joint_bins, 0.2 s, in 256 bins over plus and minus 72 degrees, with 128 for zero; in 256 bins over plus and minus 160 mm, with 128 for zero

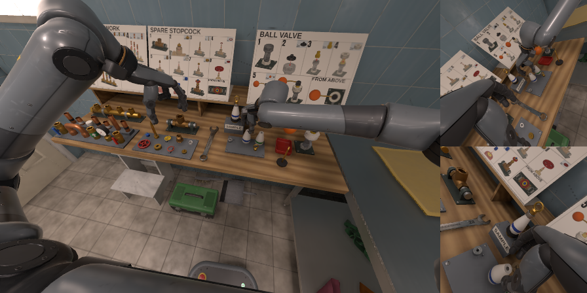R joints 88 54 -90 102 64 -50 59, 651 -43 105, 0 -1 -100, 93 36 -1, 41, tips 17 19 123, 26 76 125, 6 77 125, -13 41 67. L joints 34 72 2 135 90 -91 27, 463 201 282, -1 0 -100, -83 56 0, 75, tips 17 -1 123, 28 -92 125, 6 -92 125, -13 -40 67. Torso joints 641. Camera 129 11 516, 68 9 -73, 13 -99 0

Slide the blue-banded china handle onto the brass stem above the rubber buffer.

128 128 128 128 128 128 128 109 128 125 128 128 129 128 128 129 128 128 127 129 128 128 128 128 128 128 128 200 128 128 128 128 128 128 128 128 128 128 128 128 128
